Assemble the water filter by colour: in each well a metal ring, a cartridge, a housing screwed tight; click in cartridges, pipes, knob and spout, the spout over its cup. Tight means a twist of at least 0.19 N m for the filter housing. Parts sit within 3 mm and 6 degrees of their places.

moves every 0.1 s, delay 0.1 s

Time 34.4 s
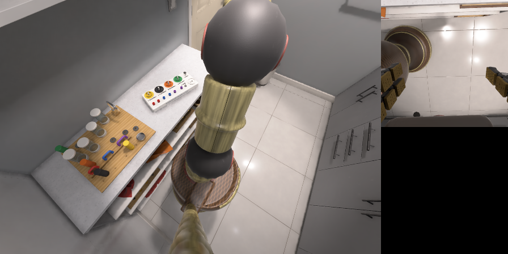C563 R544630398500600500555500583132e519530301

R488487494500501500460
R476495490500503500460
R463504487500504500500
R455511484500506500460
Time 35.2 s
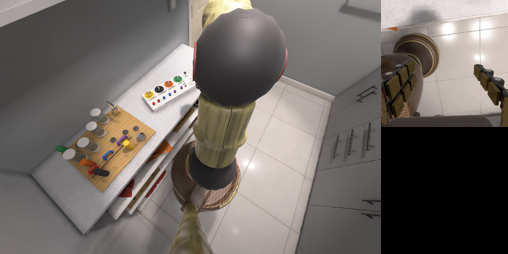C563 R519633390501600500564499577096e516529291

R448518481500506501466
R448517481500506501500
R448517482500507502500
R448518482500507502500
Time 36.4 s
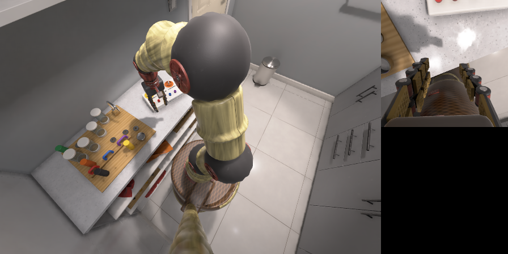C563 R454656368501600500583499556052e507532298

R448518483500507502500
R448518483500506502500
R448518483500506502500
R449519483499507502500
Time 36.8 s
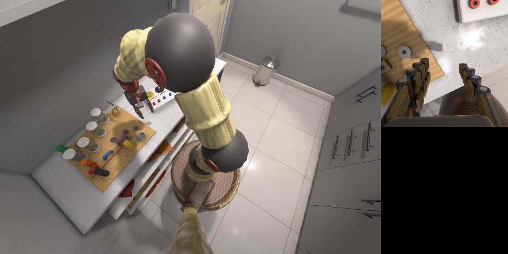C563 R433664361501600501588498548052e497535304

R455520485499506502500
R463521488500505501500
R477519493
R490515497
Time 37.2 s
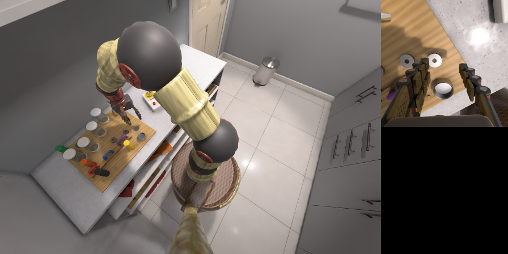C563 R414673354501600500591499541052e484540308

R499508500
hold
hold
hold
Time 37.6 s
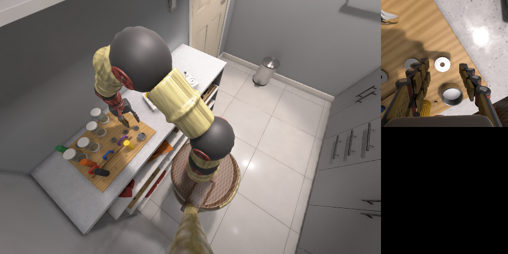C563 R411678353501600501592499540052e480542310

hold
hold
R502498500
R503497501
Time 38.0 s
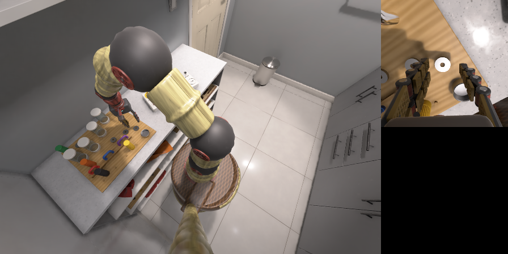C563 R411678354500600500592499540052e480542310

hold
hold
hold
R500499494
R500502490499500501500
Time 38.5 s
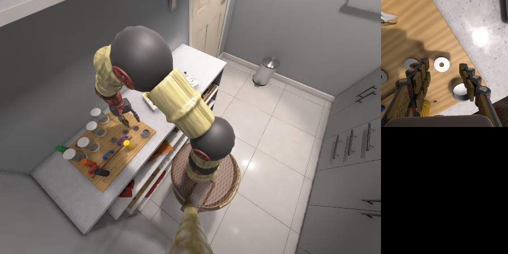C563 R412677354500600500592499540052e480542310

R501510491
R502518496
R501525499
R501526500500500500500
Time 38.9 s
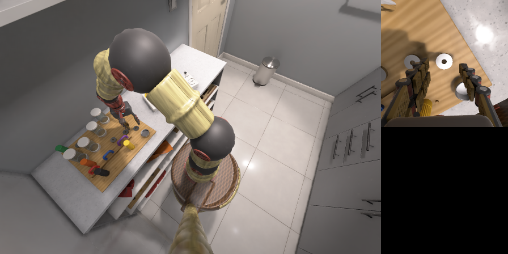C563 R411682351500600500592500540052e479543310

R502521500
R502512500500500500477
R501505500
hold
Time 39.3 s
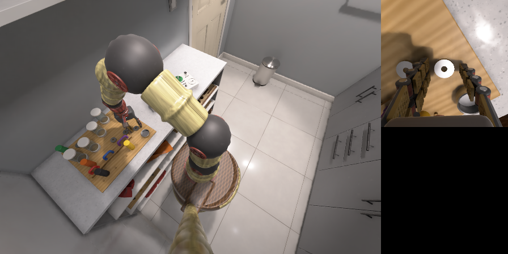C563 R412691351500600499592500540052e475547313

R501499500
hold
hold
hold
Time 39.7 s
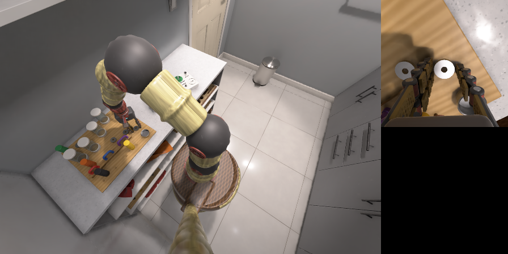C563 R412691351500600500592500540036e474547313

hold
hold
R501498500500500501493
R501497500500500501504
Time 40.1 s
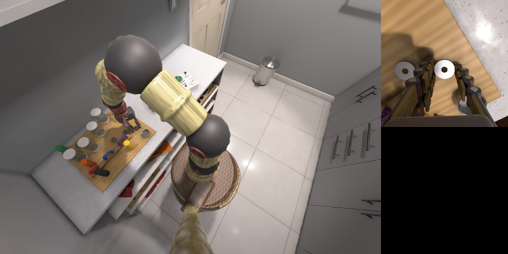C563 R412691351500600500592500540034e474547313

R501492500500500500500
R502486500
R501483501
R502484500
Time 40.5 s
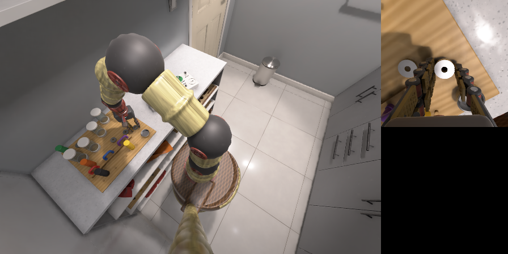C563 R412688351500600500592500540033e476546312

R501490500
hold
hold
R504494504
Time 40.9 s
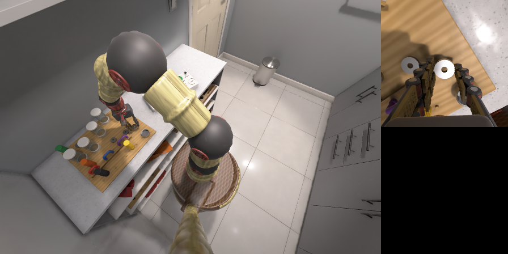C563 R411685351500600500592500540033e477544311

R508488510
R514485521500499500500
R520487531500498500500
R526489540500497500500
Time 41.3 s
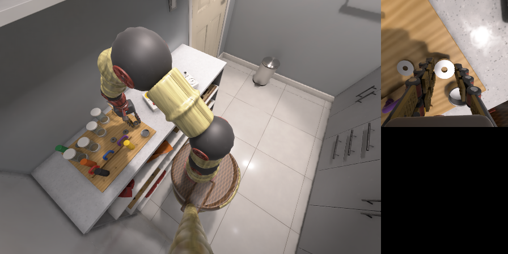C563 R415681357500600499591500541033e480543312

R529491545500496500500
R530492547501496499500
R530493547501497499500
R531493547501497499500
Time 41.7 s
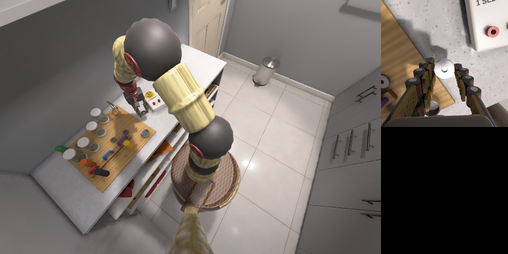C563 R426678375500600499589501545033e484543317

R531492547501497500500
R530492547501496500500
R530492547501496499500
R530492547501497499500
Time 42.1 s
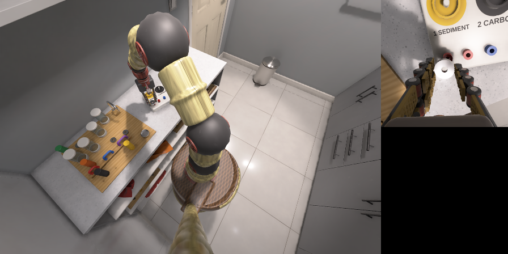C563 R438675394499600499587501550033e488544325

R530492547501497499500
R530493547501497499500
R530493546501496500500
R530493546501496500500
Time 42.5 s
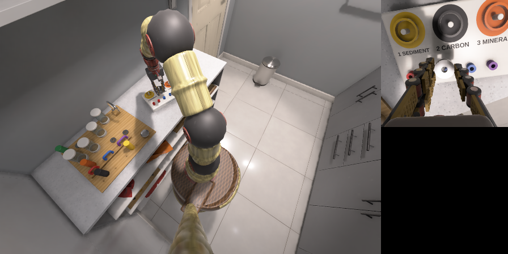C563 R450673414500600499584501554033e490547335

R530494546501497499500
R529494546501497499500
R529495546501497500500
R529495546501496500500
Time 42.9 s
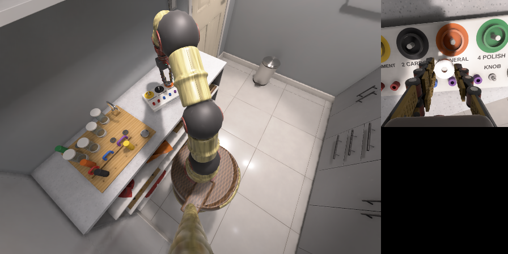C563 R463671434500600498582501558033e494551346

R529496544501496499500
R525500539
R520504531501498500500
R512508518
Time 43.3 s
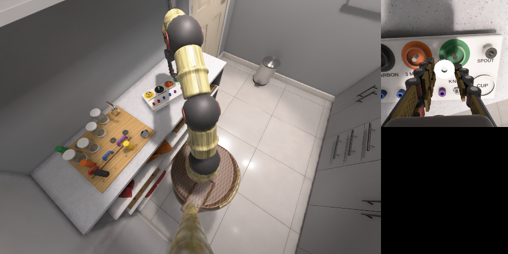C563 R473671451501600498579501561033e497559357

R506509507
R501506499
hold
R500498498
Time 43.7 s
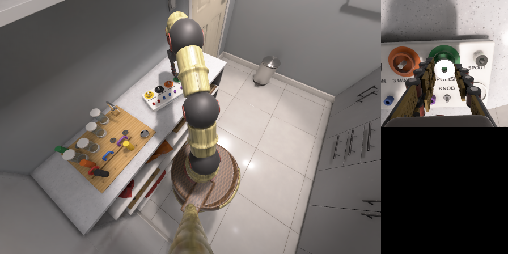C563 R476675455500600499578500562033e498562362

hold
hold
hold
R499497497
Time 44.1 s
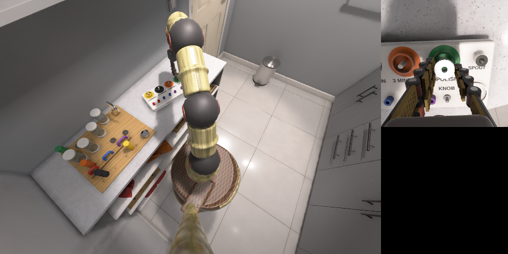C563 R476675455500600499578500562033e498562362

R499497496
hold
hold
hold
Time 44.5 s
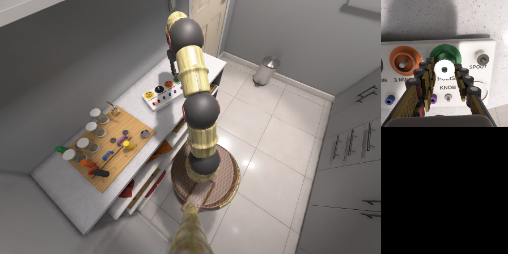C563 R475674454500600499578500562033e498562361

R500502500501500500500
R500506500
R501508499
R501507499
R501505499
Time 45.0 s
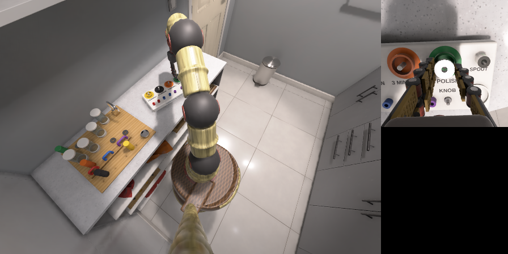C563 R475677455500600500578500562033e498563362

R500504499
hold
hold
hold
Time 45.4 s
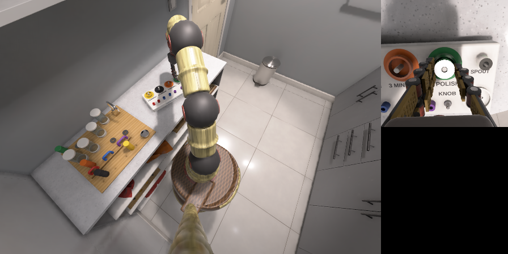C563 R476680455500600500578500562033e498564363

R501500498
R501501499500500500514
R500502499
R500501499
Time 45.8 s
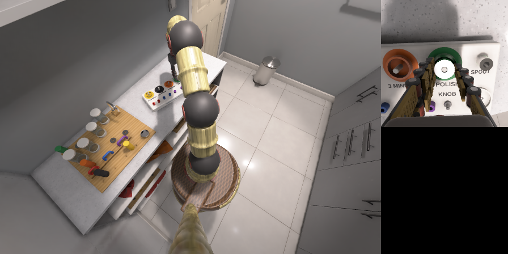C563 R476680455500600500578500562033e498564363

hold
hold
R500498499
hold
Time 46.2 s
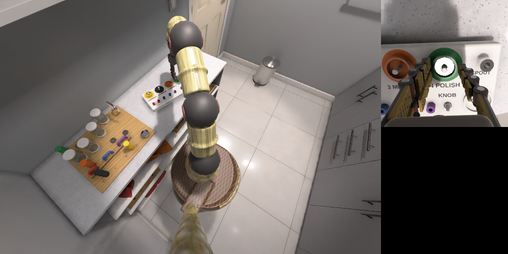C563 R476681455500600500578500562048e498565363

hold
hold
R500491498
R499485495501500500504
R492482486
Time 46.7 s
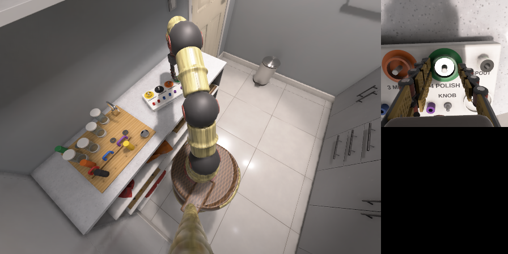C563 R476680455500600500578500562048e498565363

R483485475500500500500
R474488464
R469493456
R467496452
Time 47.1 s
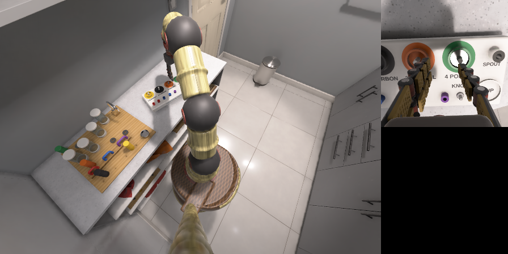C563 R469675446500600501578499562050e495558355

R467496452
R467497452
R466497452
R466497451
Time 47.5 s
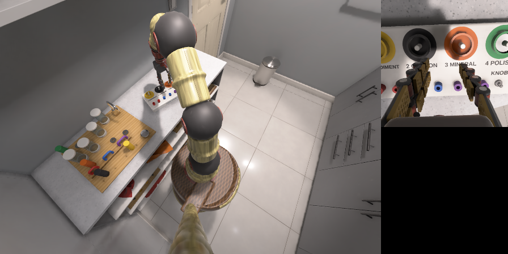C563 R455674427501600501578499562052e491551343

R466496451
R466496452
R466497452
R466497452
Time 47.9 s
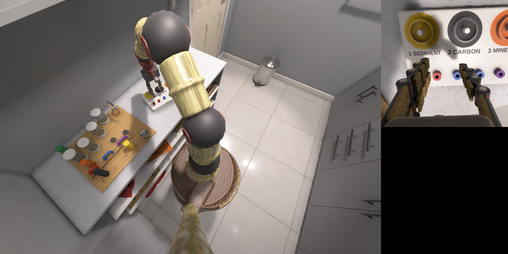C563 R441673407501600501578499562052e488546332

R466497452
R466497452
R466498452
R466500452
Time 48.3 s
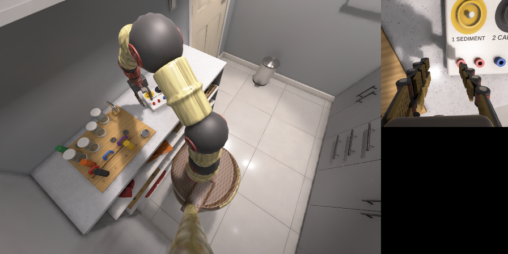C563 R427673388501600501578499562052e484543323

R467502452
R467504453
R466505453500500501500
R466507453
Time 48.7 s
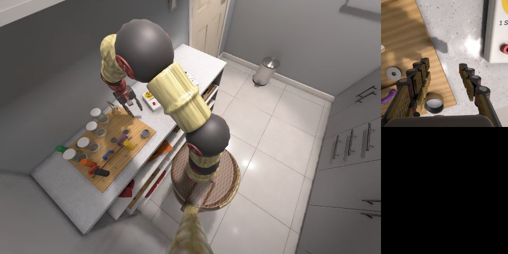C563 R413674368501600501578499562052e480542315

R467509454
R471512459
R476515466
R485515479
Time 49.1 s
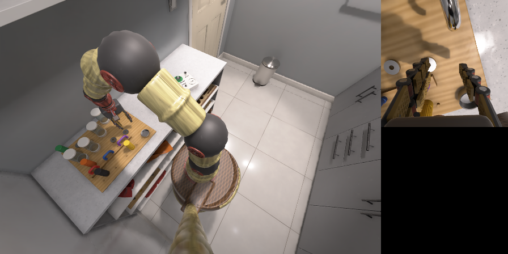C563 R400678349501600502578498562052e473544310

R493513491
R500507499499501501500
R501502501
hold
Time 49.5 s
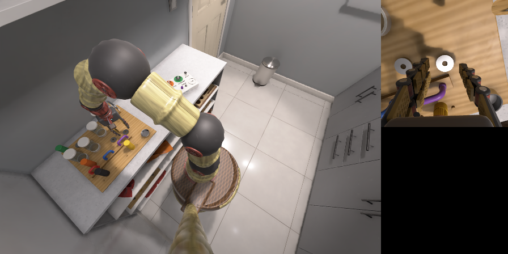C563 R396684344501600501579499562052e469547309

hold
R501498500
hold
R502498501
R503498502
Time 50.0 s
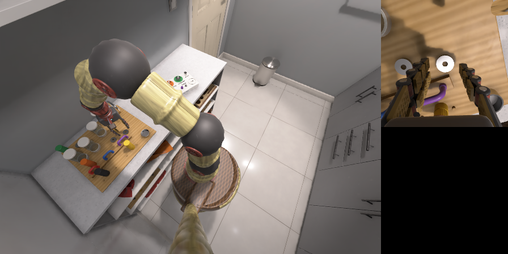C563 R396684344500600501579499561052e469547309

hold
hold
hold
R501503500
R501507500
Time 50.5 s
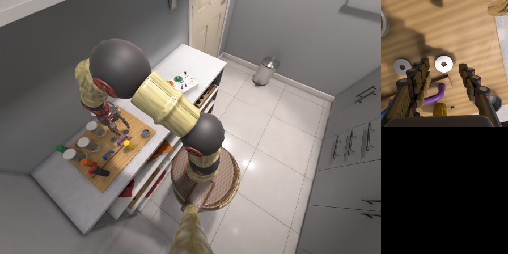C563 R396684344500600501579499561052e469547309

R501512500
R501514500499500501500
R502512500
R502507500500500501477
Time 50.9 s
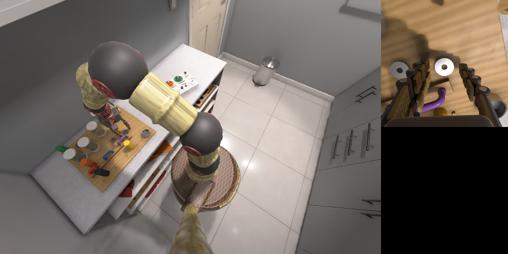C563 R396689344500600500579500561052e466549311

R502503500
R502501500500500500500
hold
hold
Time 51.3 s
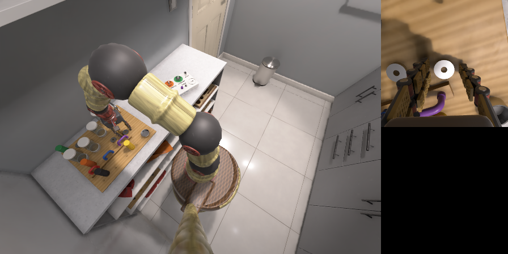C563 R396691344499600500579500562048e466550311

hold
hold
hold
R501498500500500500493
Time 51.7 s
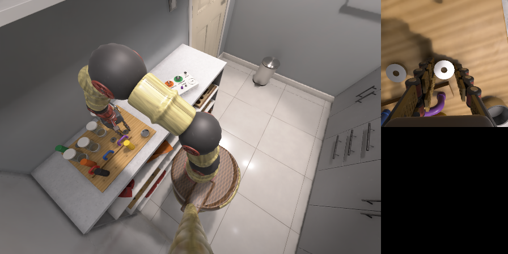C563 R396691344500600500579500561033e466550311

hold
R501497500
R501492500
R501486500
R501483500
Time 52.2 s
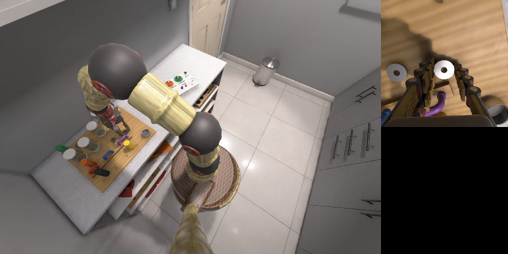C563 R396690344500600500579500561033e466549311

R502484500
R501490500
R501495500
hold
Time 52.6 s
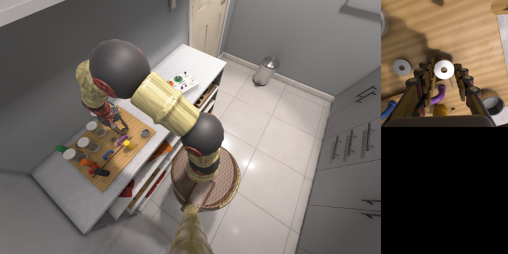C563 R396685344500600500579500561033e468547310

hold
R504493505
R508487511
R516485522
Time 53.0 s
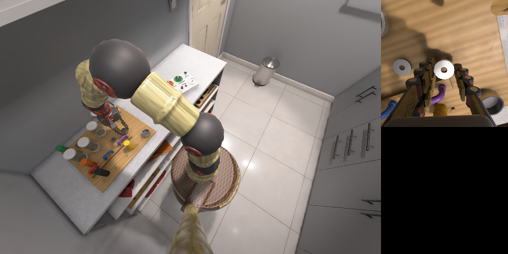C563 R396684344500600500579500561033e469547310

R523487532
R528489542
R531490547
R532491549
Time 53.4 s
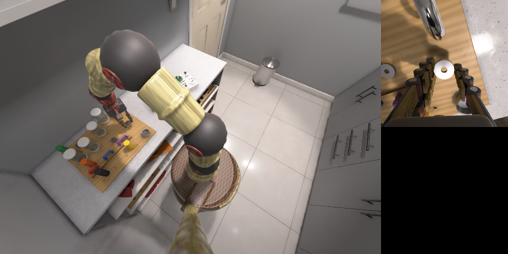C563 R404679357499600500579501561033e474545314

R532491549
R532491549
R533491549
R533492548
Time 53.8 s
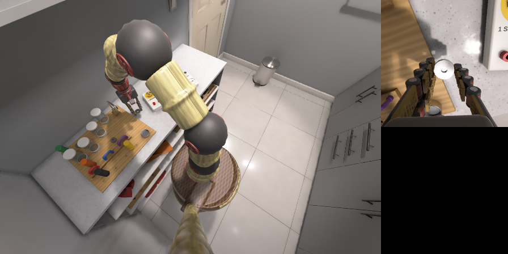C563 R417676377499600499579501561033e480544320

R533492548
R533492549
R532492549
R532493548
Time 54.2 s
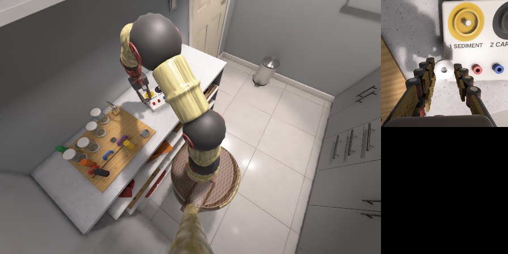C563 R430673397499600499579501561033e484545329

R532494548
R532494548
R532496548
R532496548
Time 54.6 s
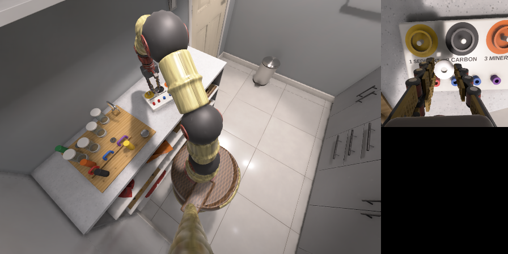C563 R443671417499600499579501561033e487548338

R531498547
R528501541
R523505534
R514509520
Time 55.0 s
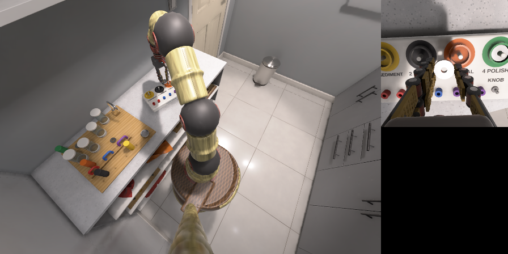C563 R455671437499600499579501561033e491554350

R506510508
R501506500
hold
hold
